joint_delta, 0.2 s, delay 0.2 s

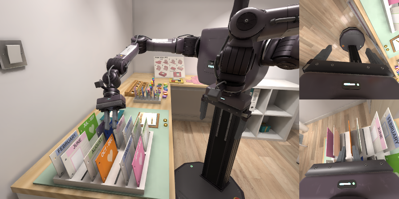R joints 93 50 -112 88 -26 17 -83, 630 -140 151, 37 62 -69, 68 -69 -25, 20. L joints 122 45 -115 117 -76 28 159, 398 162 222, -15 -10 -98, -1 -99 10, 110. Torso joints 718. Base. Camera 839 348 465, -59 -72 -36, -78 63 3

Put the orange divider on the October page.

R495470500482510470485500 L500501500501500500500500 B500500500
